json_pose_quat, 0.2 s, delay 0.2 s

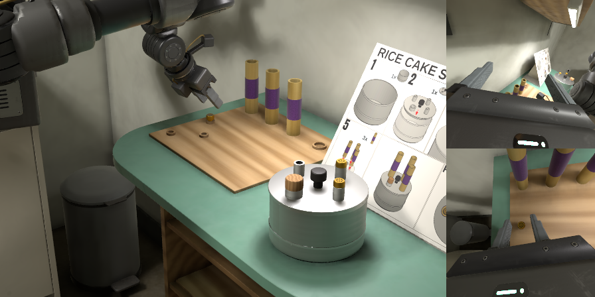R 538 87 69, 57 27 -78, 43 -90 1, 40. L 538 193 361, 75 -65 -7, -66 -75 -3, 110. Camera 55 -1461 734, 28 85 -44, 95 -32 -1
{"right": {"position": [0.538, 0.087, 0.069], "rotation": [0.071, -0.919, -0.208, -0.327], "gripper": 0.040}, "left": {"position": [0.538, 0.193, 0.361], "rotation": [0.228, 0.681, -0.268, 0.642], "gripper": 0.110}}

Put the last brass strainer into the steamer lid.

{"right": {"position": [0.538, 0.092, 0.054], "rotation": [0.078, -0.916, -0.218, -0.328]}, "left": {"position": [0.539, 0.192, 0.361], "rotation": [0.228, 0.681, -0.269, 0.642]}}
